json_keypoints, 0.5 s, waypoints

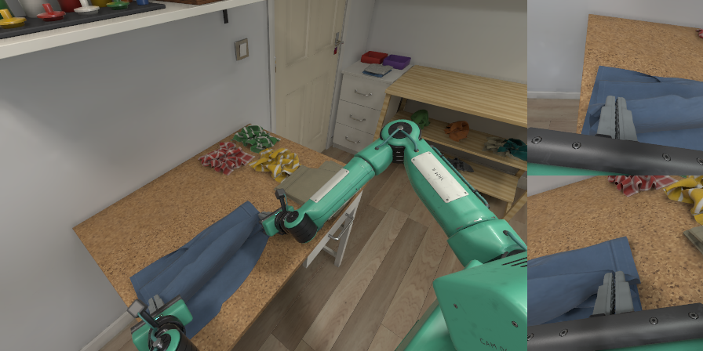R 645 -90 863, 84 1 -55, 1 -100 -1, 3. L 562 306 919, 87 1 -50, 1 -100 0, 2. Base. Camera 170 239 1555, 61 -44 -66, -61 -79 -4
{"right": {"points": [544.8, -91.4, 928.8, 645.3, -78.8, 863.4, 645.5, -101.7, 863.3]}, "left": {"points": [457.8, 304.7, 978.6, 562.1, 294.8, 919.1, 561.8, 317.0, 919.1]}, "base": [0.0, 0.0, 0.000]}

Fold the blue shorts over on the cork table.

{"right": {"points": [579.2, -91.6, 962.3, 682.6, -78.6, 901.7, 682.8, -102.6, 901.6]}, "left": {"points": [520.5, 305.0, 1042.9, 630.2, 294.0, 994.2, 629.9, 318.0, 994.0]}, "base": [-0.1, 0.0, 0.000]}
